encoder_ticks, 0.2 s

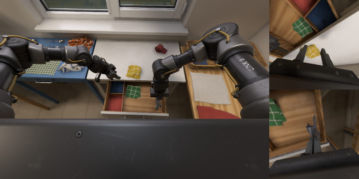R joints 79 11 -127 104 -63 -17 4, 381 -165 838, -5 -15 -99, -2 -99 15, 3. L joints 75 31 -111 96 -33 -17 88, 541 125 886, 26 -39 -88, 83 55 0, 46. Torso joints 862. Base. Head 0 64. Camera 112 -1 1537, 44 0 -90, 0 -100 0
2942,2175,604,3230,1333,1859,2097,3,2899,2404,781,3139,1678,1857,3051,46,862,0,0,2048,2049,2779

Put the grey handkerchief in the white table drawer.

2919,2140,592,3175,1312,1874,2103,3,2899,2405,781,3139,1678,1857,3051,46,862,0,0,2048,2049,2778
